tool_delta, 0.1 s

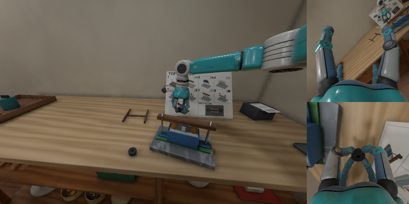R 139 262 486, -1 100 0, 73 0 68, 27, tips 0 -19 123, 20 0 123, 0 21 123, -21 0 122. L -411 -29 -30, 38 7 92, 93 -5 -38, 126, tips 0 73 123, 73 0 123, 0 -73 123, -73 0 123. Base. Head -31 24. Camera 360, 0 41 91, 100 0 0

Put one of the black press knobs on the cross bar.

R497473477500500460485t500513494i480500490m500482491r519500491 L500500500 B500500500
